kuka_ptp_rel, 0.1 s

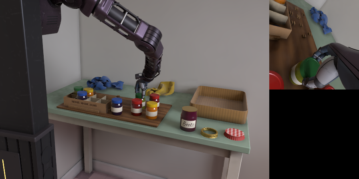R joints 35 54 -67 66 106 -27 -55, 478 -311 884, 1 0 -100, 78 62 0, 45, tips 13 9 105, 20 67 105, 6 67 105, -8 34 52, -17 33 47. Torso joints 862. Base. Camera -751 -594 1315, 92 24 -30, 26 -97 3

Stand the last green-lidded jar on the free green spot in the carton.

PTP_REL {A1 0.70, A2 1.44, A3 -0.82, A4 2.39, A5 -1.44, A6 0.21, A7 2.66}
GRIP(30.9)
SET_little({little_x -0.4, little_y -0.1, little_z -1.6})
